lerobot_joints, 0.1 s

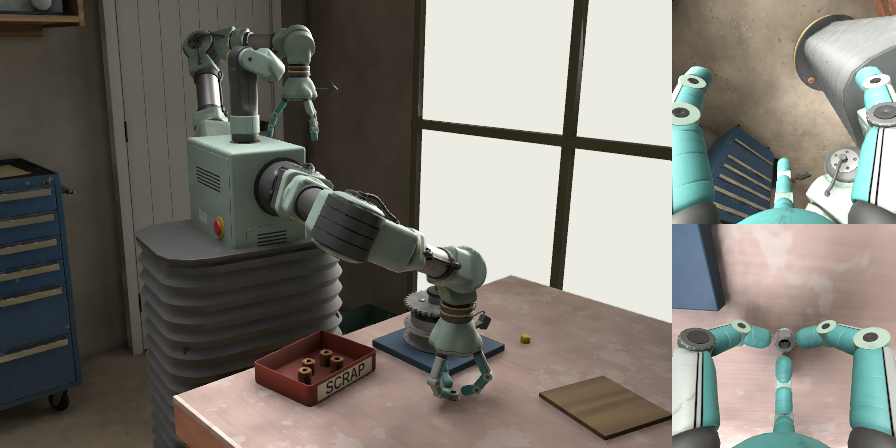R joints 72 112 -99 124 -121 77 -81, 187 -539 11, 0 0 -100, -29 -96 0, 28, tips 0 -22 132, 19 11 132, -19 11 133. L joints -8 136 45 119 -71 108 -73, 291 248 398, 0 0 -100, 0 -100 0, 142, tips 0 82 147, 71 -41 147, -71 -41 147. Torso joints 309. Base. Camera -576 -1396 636, 50 83 -26, 86 -51 0
{"right_j1.pos": 72.2, "right_j2.pos": 111.6, "right_j3.pos": -99.4, "right_j4.pos": 123.6, "right_j5.pos": -121.1, "right_j6.pos": 76.6, "right_j7.pos": -81.3, "right_grip.pos": 20, "right_thumb_x.pos": 0.0, "right_thumb_y.pos": -22.2, "right_thumb_z.pos": 132.5, "right_index_x.pos": 19.1, "right_index_y.pos": 10.6, "right_index_z.pos": 132.4, "right_middle_x.pos": -18.9, "right_middle_y.pos": 10.8, "right_middle_z.pos": 132.7, "left_j1.pos": -8.2, "left_j2.pos": 136.0, "left_j3.pos": 44.5, "left_j4.pos": 119.2, "left_j5.pos": -70.7, "left_j6.pos": 108.3, "left_j7.pos": -73.5, "left_grip.pos": 100, "left_thumb_x.pos": 0.0, "left_thumb_y.pos": 82.0, "left_thumb_z.pos": 146.6, "left_index_x.pos": 71.1, "left_index_y.pos": -41.0, "left_index_z.pos": 146.5, "left_middle_x.pos": -71.1, "left_middle_y.pos": -41.0, "left_middle_z.pos": 146.5, "t1.pos": 308.6, "forward.pos": 0.0, "left.pos": 0.0, "turn_left.pos": 0.0}

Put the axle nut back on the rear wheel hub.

{"right_j1.pos": 72.0, "right_j2.pos": 110.9, "right_j3.pos": -101.1, "right_j4.pos": 123.2, "right_j5.pos": -121.6, "right_j6.pos": 74.7, "right_j7.pos": -80.0, "right_grip.pos": 8, "right_thumb_x.pos": 0.0, "right_thumb_y.pos": -10.2, "right_thumb_z.pos": 132.5, "right_index_x.pos": 9.1, "right_index_y.pos": 5.6, "right_index_z.pos": 132.3, "right_middle_x.pos": -8.9, "right_middle_y.pos": 4.8, "right_middle_z.pos": 132.7, "left_j1.pos": -8.1, "left_j2.pos": 136.0, "left_j3.pos": 44.5, "left_j4.pos": 119.2, "left_j5.pos": -70.7, "left_j6.pos": 108.3, "left_j7.pos": -73.5, "left_grip.pos": 100, "left_thumb_x.pos": 0.0, "left_thumb_y.pos": 82.0, "left_thumb_z.pos": 146.6, "left_index_x.pos": 71.1, "left_index_y.pos": -41.0, "left_index_z.pos": 146.5, "left_middle_x.pos": -71.1, "left_middle_y.pos": -41.0, "left_middle_z.pos": 146.5, "t1.pos": 308.6, "forward.pos": 0.1, "left.pos": 0.2, "turn_left.pos": 0.0}
